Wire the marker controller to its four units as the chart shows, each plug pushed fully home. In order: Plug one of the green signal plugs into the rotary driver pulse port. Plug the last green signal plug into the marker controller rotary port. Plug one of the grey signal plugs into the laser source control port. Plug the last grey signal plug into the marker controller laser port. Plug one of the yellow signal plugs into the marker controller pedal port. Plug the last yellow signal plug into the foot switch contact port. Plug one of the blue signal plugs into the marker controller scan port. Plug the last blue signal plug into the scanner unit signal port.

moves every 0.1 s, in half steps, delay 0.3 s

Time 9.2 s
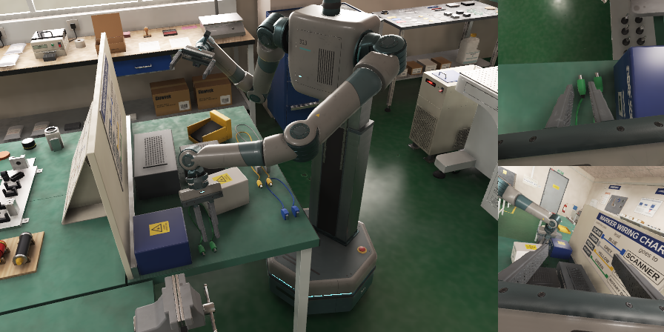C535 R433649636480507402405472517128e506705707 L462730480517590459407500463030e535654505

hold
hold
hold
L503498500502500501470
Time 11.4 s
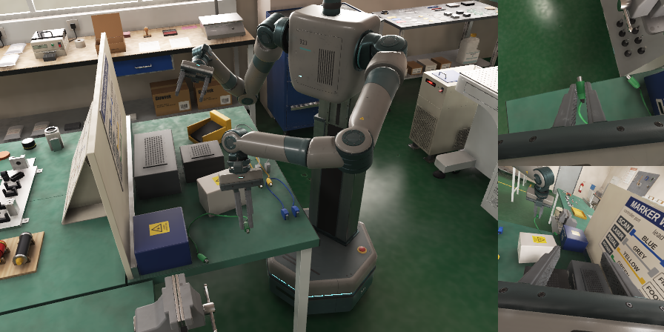C535 R438662599487529405404471504082e490705700 L493711474507590457402499482016e569643475

R516542376524494497489e406492394 L518484497
R516542376525494498500e415494381
R517540377524494500490e427494370
R517538374524492500500e437492363
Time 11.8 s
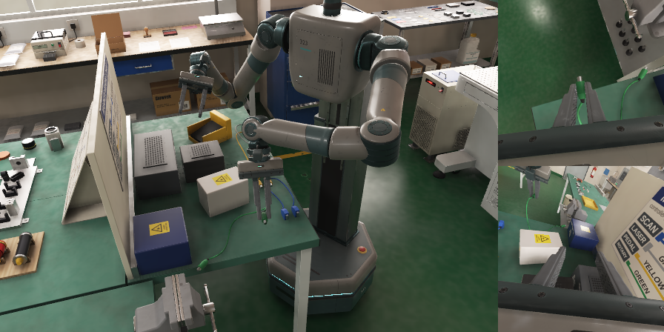C535 R440668581491540409404472497061e475704689 L505701473505590457401500489016e580634468

R512540370523492498489e448492359
R498502496500500500500 L498502496
hold
hold
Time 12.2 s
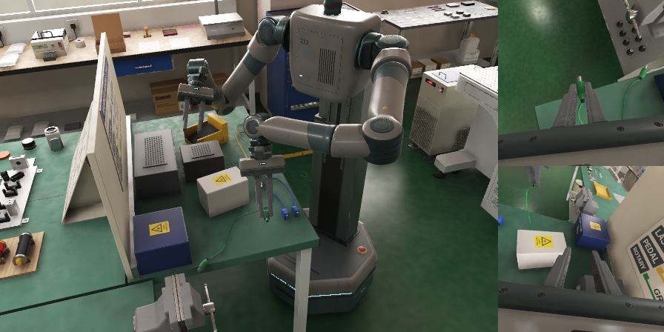C535 R444675561495552415404473490040e462703669 L506700474505590457401500489016e580634468

hold
hold
hold
hold
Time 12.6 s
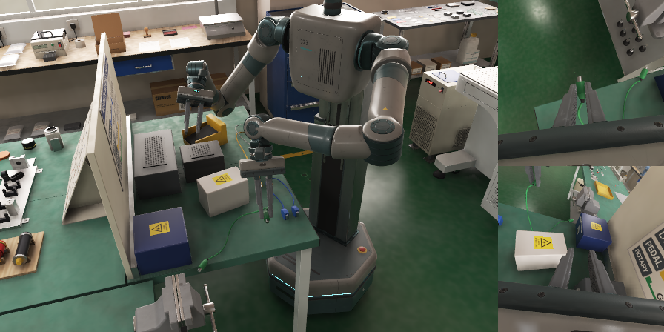C535 R444676557495553416404474489029e462703669 L506700473505590457401500489016e580634468

hold
hold
hold
hold
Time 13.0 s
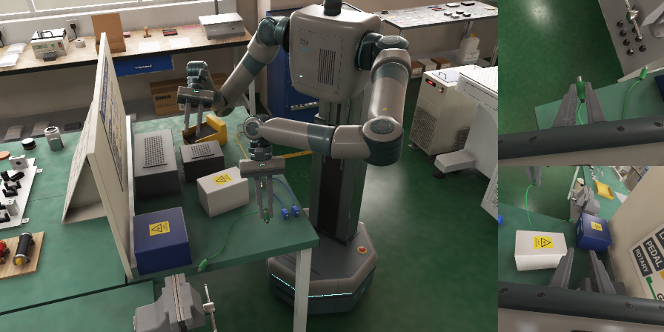C535 R444676557495553416404474489029e462703669 L506700473505590457401500489016e580634468

hold
hold
Re489490509
Re471468536
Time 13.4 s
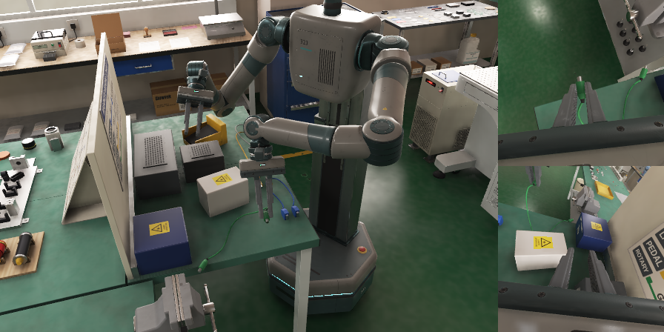C535 R444676557495553416404474489029e463703669 L506700473505590457401500489016e580634468

Re452444561
Re443428575
Re441420573
Re442414569
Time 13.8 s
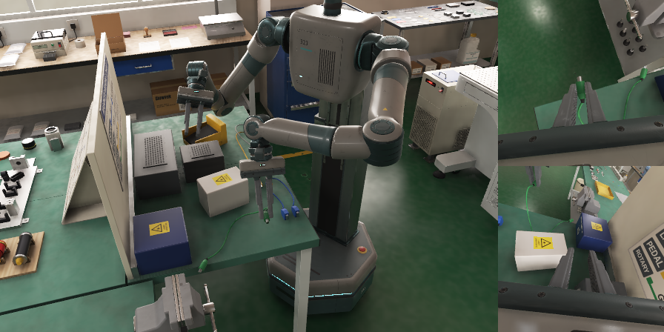C535 R444676557495553416404474489029e461702671 L506700472505590457401500489016e580634468

R504496501e443410559
Re445408553
R503498500e449408546
Re453408541
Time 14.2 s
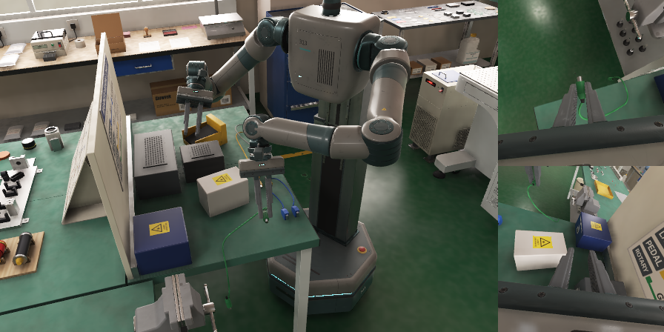C535 R443676557495554416404474489029e451689683 L506700473505590457401500489016e580634468

Re455408533
Re458410527
Re462414520
Re467420514
